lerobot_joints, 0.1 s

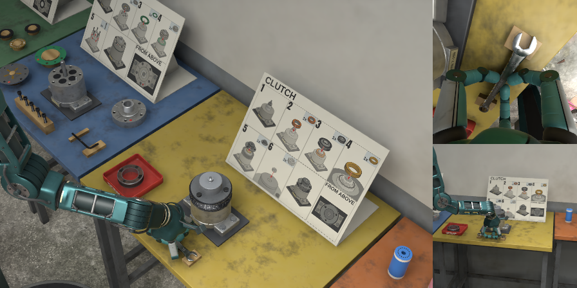R joints 18 5 75 44 -56 111, 458 -44 825, 9 7 -99, -83 -55 -11, 14, tips 0 -19 136, 12 7 133, -12 7 133. Torso joints 830. Camera 443 -976 2177, 10 69 -72, 99 -14 0
{"j1.pos": 18.2, "j2.pos": 4.6, "j3.pos": 75.3, "j4.pos": 43.5, "j5.pos": -56.0, "j6.pos": 110.9, "grip.pos": 9, "thumb_x.pos": 0.0, "thumb_y.pos": -19.0, "thumb_z.pos": 136.0, "index_x.pos": 11.5, "index_y.pos": 6.6, "index_z.pos": 133.1, "middle_x.pos": -11.8, "middle_y.pos": 6.8, "middle_z.pos": 133.2, "t1.pos": 829.6}

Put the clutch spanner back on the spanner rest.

{"j1.pos": 18.2, "j2.pos": 4.6, "j3.pos": 75.0, "j4.pos": 44.0, "j5.pos": -55.5, "j6.pos": 110.6, "grip.pos": 0, "thumb_x.pos": 0.0, "thumb_y.pos": -14.7, "thumb_z.pos": 133.1, "index_x.pos": 9.9, "index_y.pos": 5.8, "index_z.pos": 132.0, "middle_x.pos": -9.3, "middle_y.pos": 5.7, "middle_z.pos": 132.3, "t1.pos": 829.7}
